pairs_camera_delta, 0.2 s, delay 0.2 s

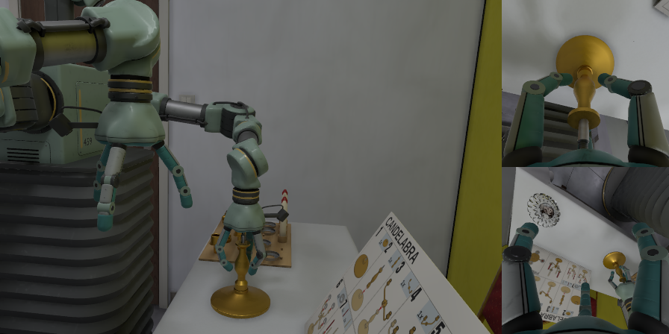R -176 54 553, -4 98 17, 10 -17 98, 142, tips 0 -82 147, 71 41 147, -71 41 147. L -19 223 860, -5 98 17, 69 16 -71, 45, tips 0 30 146, 26 -15 147, -26 -15 146. Base. Camera 464, 4 -98 -17

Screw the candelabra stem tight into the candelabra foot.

R: position x=+0 y=+0 z=+0 | L: position x=+0 y=+0 z=+0 rotation rx=+2.7 ry=-58.0 rz=-10.4 grip=+1 thumb thumb_x=+0 thumb_y=-1 thumb_z=+0 index index_x=-1 index_y=+0 index_z=+0 middle middle_x=+0 middle_y=+0 middle_z=+0 | base forward=+0 left=+0 turn_left=+0.0
